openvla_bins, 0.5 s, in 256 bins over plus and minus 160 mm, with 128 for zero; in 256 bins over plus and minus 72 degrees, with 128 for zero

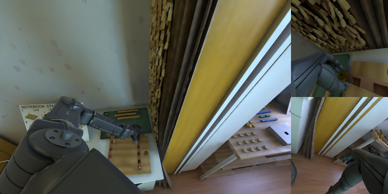R 312 679 540, -3 77 63, 31 -60 74, 81, tips 13 -10 103, 18 89 104, 3 90 105, -11 90 102, -24 88 86. L -52 265 808, 0 71 70, -60 56 -57, 32, tips 13 -17 104, 19 -62 105, 5 -61 105, -8 -34 55, -18 -33 50. Base. Head 35 45. Camera 1596, 0 -71 -70

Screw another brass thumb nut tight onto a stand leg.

128 128 128 128 128 128 255 128 128 128 128 128 128 128 128 128 128 128 128 128 128 128 128 129 128 128 74 74 103 128 128 128 128 128 128 128 128 128 128 128 128 128 128 128 128 128 128 128 128
